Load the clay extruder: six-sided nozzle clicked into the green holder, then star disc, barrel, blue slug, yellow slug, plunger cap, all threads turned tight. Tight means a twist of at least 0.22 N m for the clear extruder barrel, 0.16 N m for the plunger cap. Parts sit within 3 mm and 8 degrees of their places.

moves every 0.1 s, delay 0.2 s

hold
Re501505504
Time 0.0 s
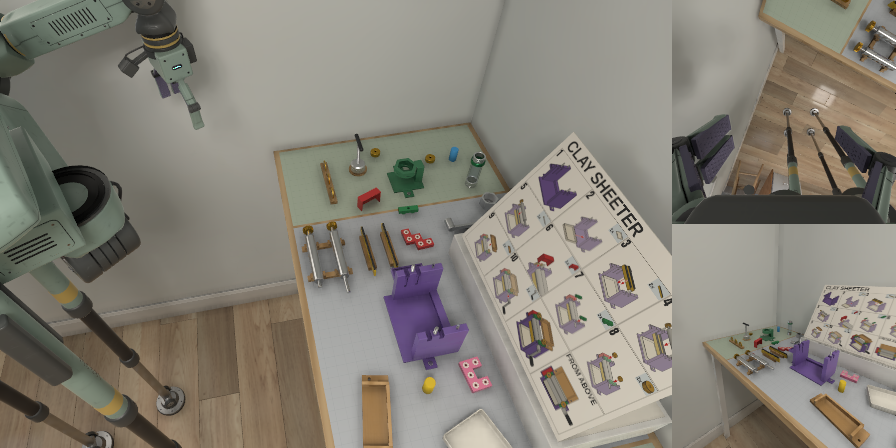C552 R423650437500600500559500419120e340620420

Re503512510
hold
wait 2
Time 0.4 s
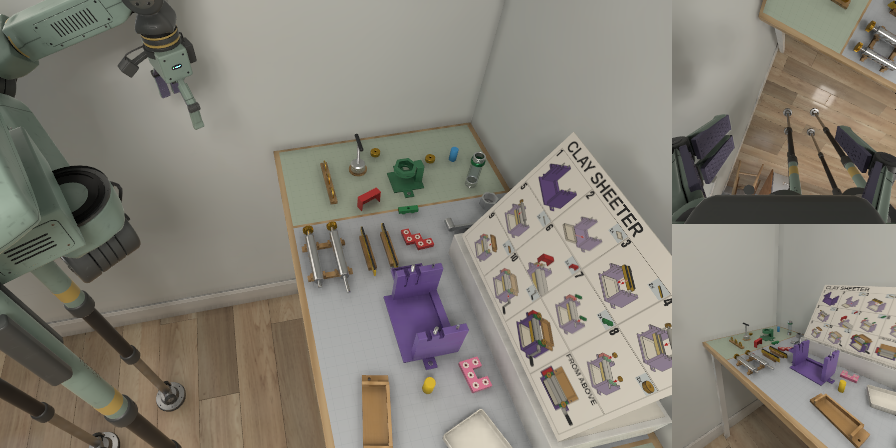C552 R423650437500600500559500419120e341623422

hold
B507498496
B519494490
B532490483
B544486476
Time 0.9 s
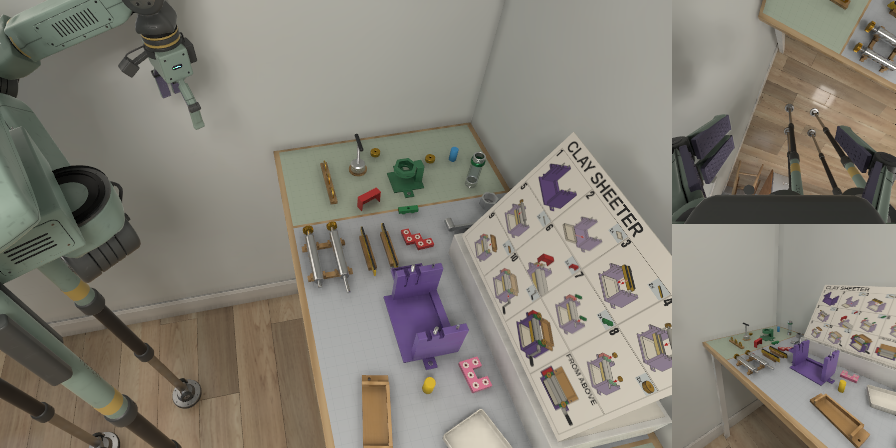C552 R425650437500600500559500419120e346623423

B553483471
B556482470
B555482470
B551483472
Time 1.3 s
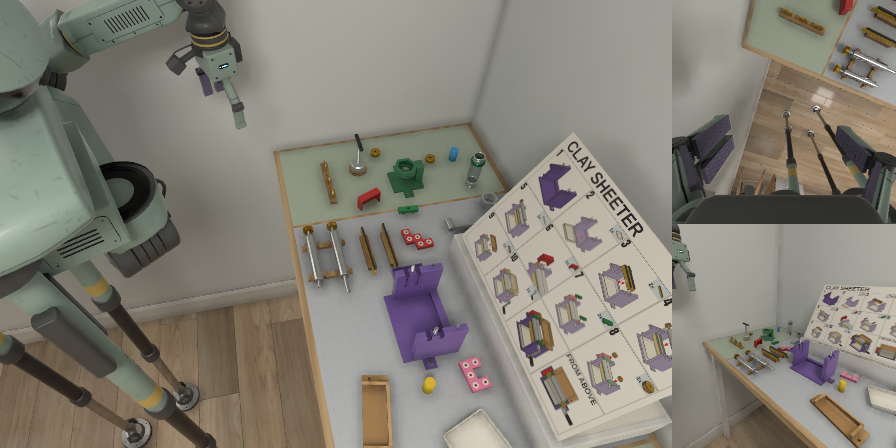C552 R454650438500600500552500415120e375623431

B544485475
B532489482
B519494490
hold
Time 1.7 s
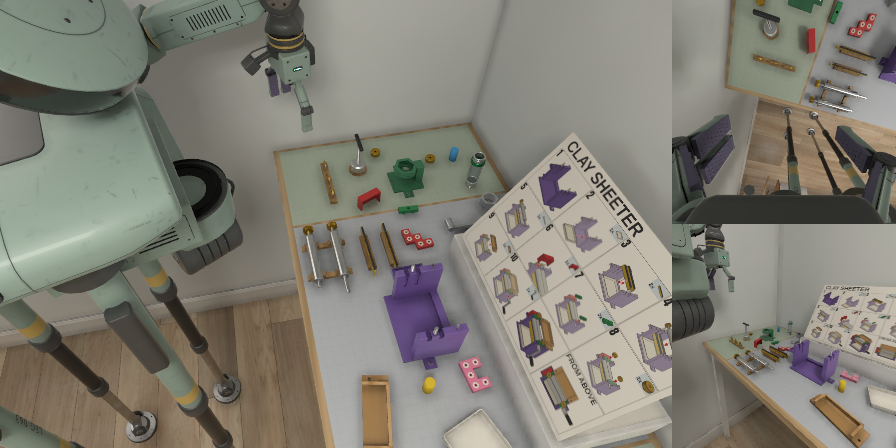C552 R481650436500600500546500411120e397623434

hold
hold
hold
hold
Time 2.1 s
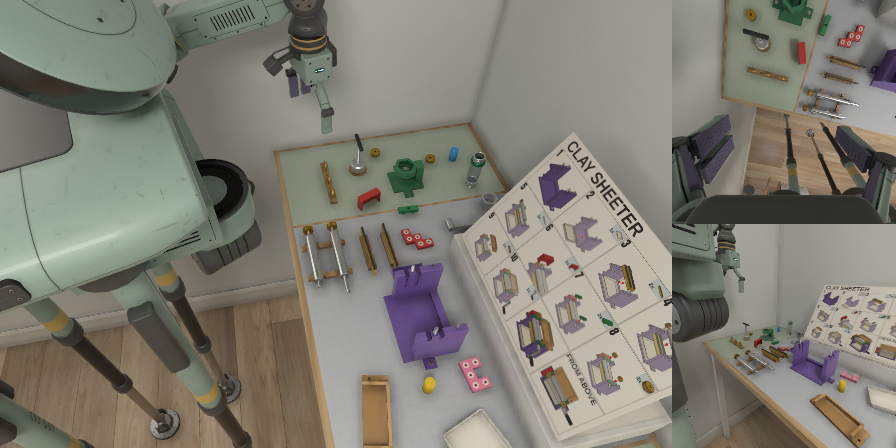C552 R487650435500600500544500410120e403623435

hold
hold
R512506500500495500460
R526513500500489500460
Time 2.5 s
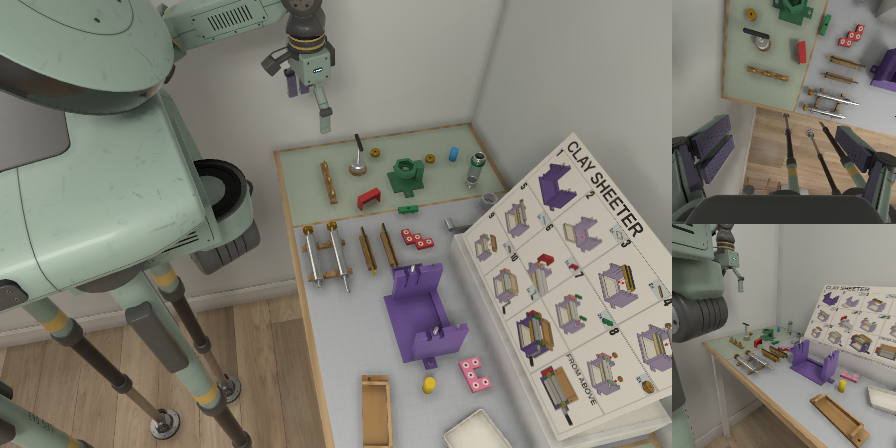C552 R487650435500600500544500410120e403623435

R539520499500484500460
R547525499500481500460e539499519
R552527499500480499460e545501520
R553527500501480499460e545496514
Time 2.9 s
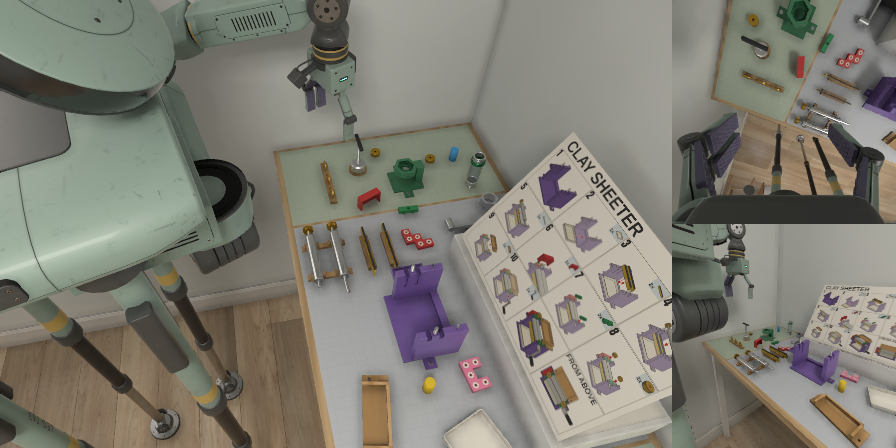C552 R502658436499600499563500422098e416620441

R552527500501479499500e547500513
R553527499501479499500e550510515
R553528499500479499500e551511512
R552527499500479499500e549506506
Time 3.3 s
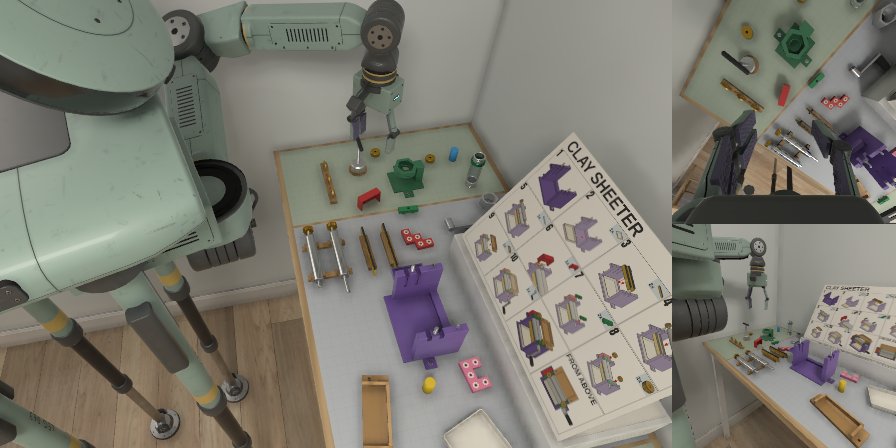C552 R522668436499600500581501442066e431620446

R552526499501479499500e549517507
R554527499501479499500e552524506
R552528499500479499500
R552528499500479499500
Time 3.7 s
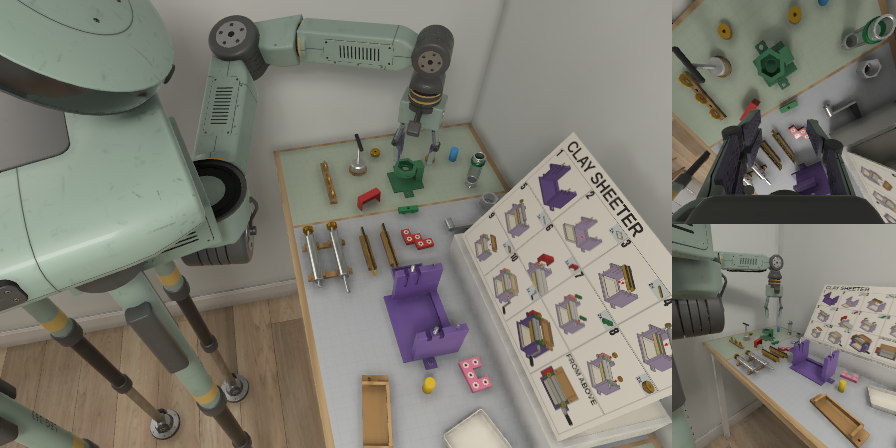C552 R547682436499600500596501473058e459628451

R552527499501480499500
R552527500501480499500
R553528499501479498500
R552527499501479498500
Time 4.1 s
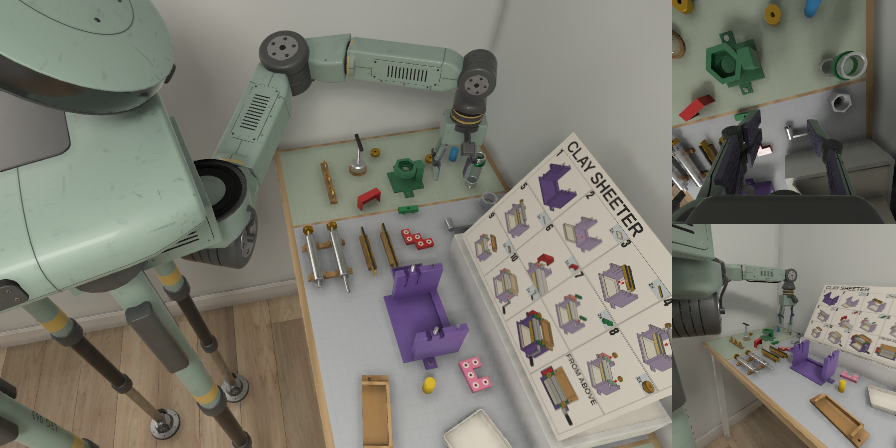C552 R569693436499600499600501503058e481633448

R543522499501479499500
R534518500500479499500
R524513500500483499500
R516509500501488499500
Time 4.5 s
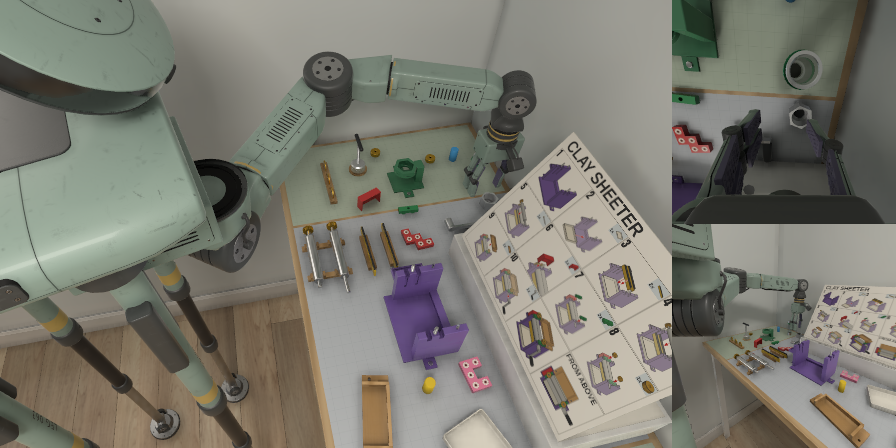C552 R587702436499600500595501531058e495639442

R509504500501494499500
hold
hold
hold
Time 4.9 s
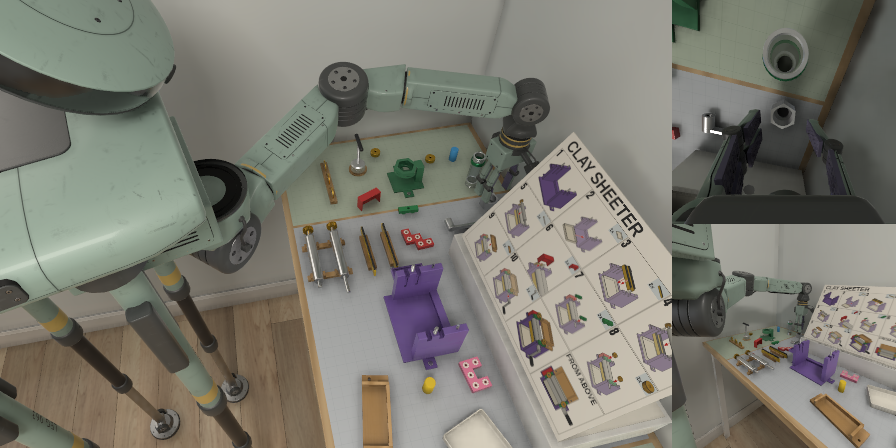C552 R593705436500600500589500545058e503641438

hold
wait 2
R499508500500504500500
R498517500500507500500
R498519501
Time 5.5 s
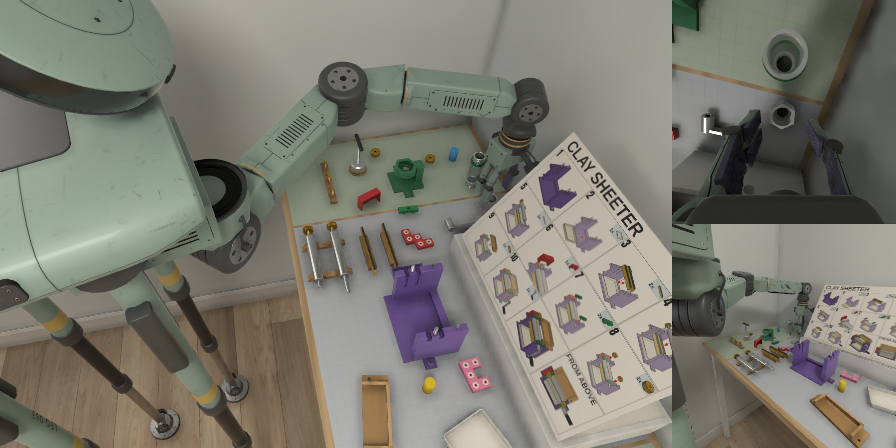C552 R593707436500600500591500542058e502642438

R499514501
R499507500
R500503499
hold
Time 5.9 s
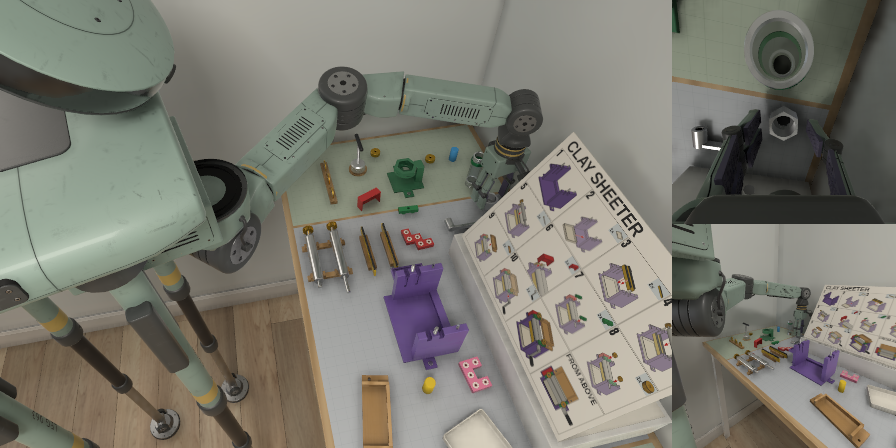C552 R592713437500600500592500539058e502645439

R500500500
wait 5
R499500500500501500460
R499500500500501500460
R500499501500500500460
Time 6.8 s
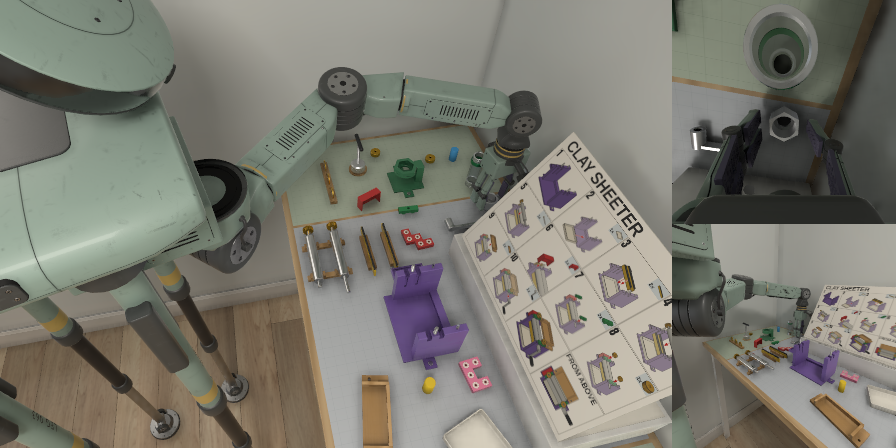C552 R592713436500600500592500539058e502645439

R501499500500500500460
R500500500500500500460
R500501500500500500464
hold
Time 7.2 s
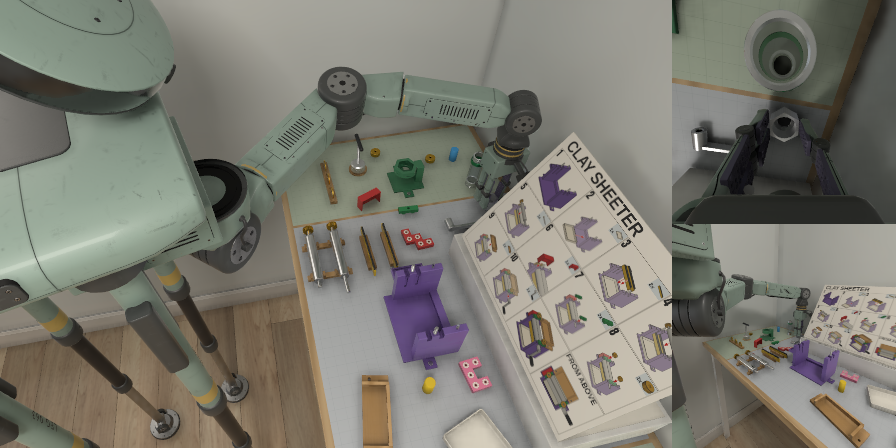C552 R592713437500600500592500538036e502645439

hold
R500493500
R500479500
R497461501499498500500
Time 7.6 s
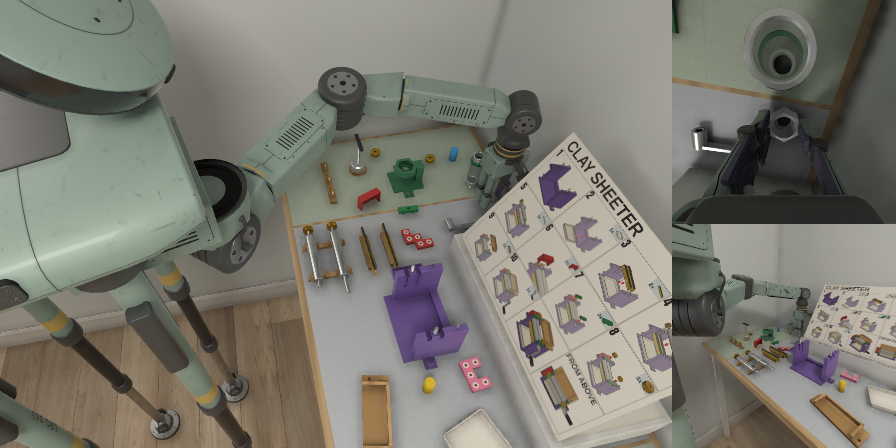C552 R592713437500600500592500538035e502645439

R492447503499495500500
R480450508500492500500
R463464515500491500500
R450484521500492501500
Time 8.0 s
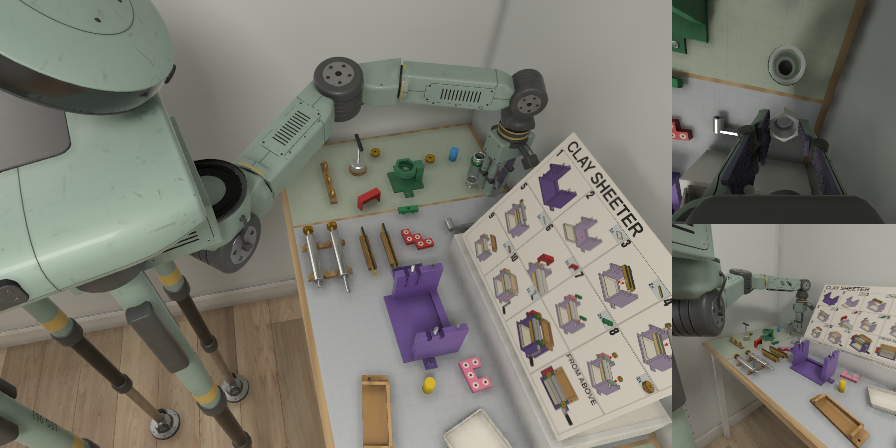C552 R589695437501600500590499543035e497635440

R444498524499492501500
R442506523499491501500
R441509523499491501500
R447509522500492501500
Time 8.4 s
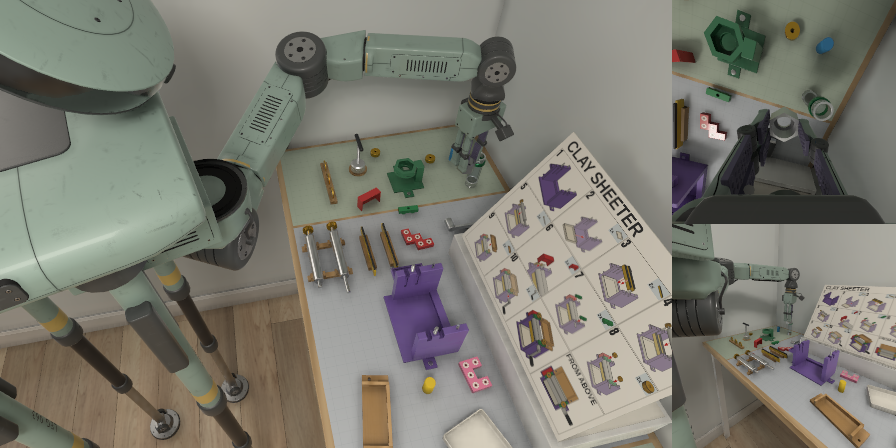C552 R571688445501600500585499552035e480630447

R457507518500492501500
R469505513500492501500
R478504509499494501500
R486503506499496500500
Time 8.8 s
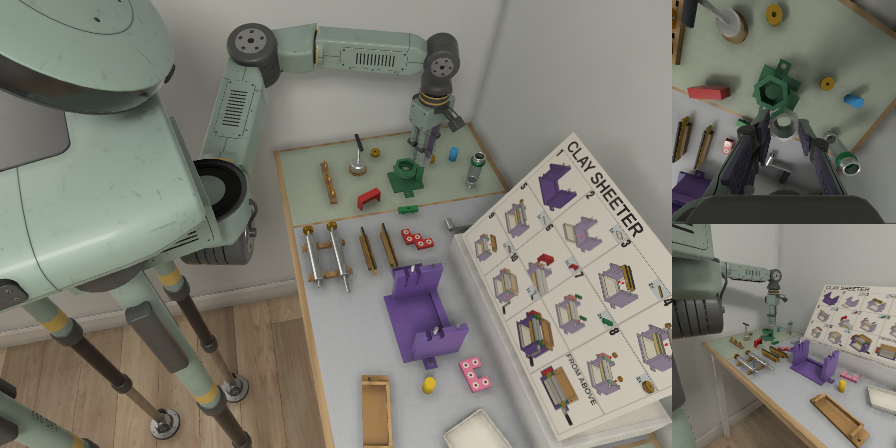C552 R549692453500600500578499563035e458629451

hold
hold
R500500500
hold
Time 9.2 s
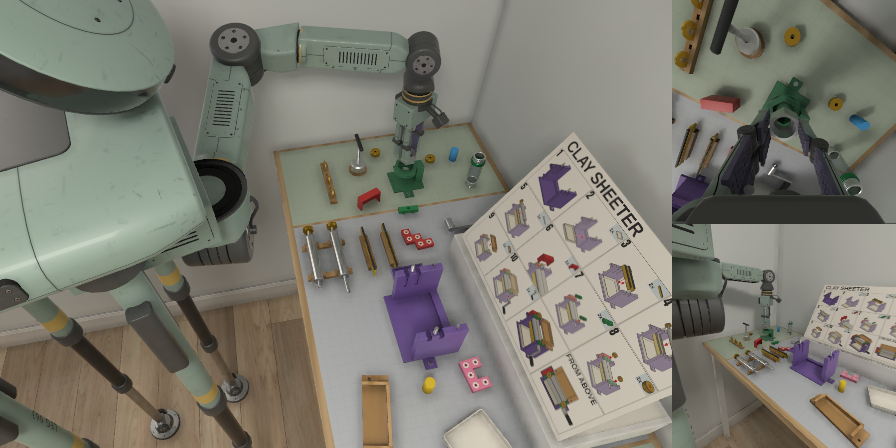C552 R542693456500600499573500568035e451630452

hold
hold
hold
R499505500
R498510501501499500500
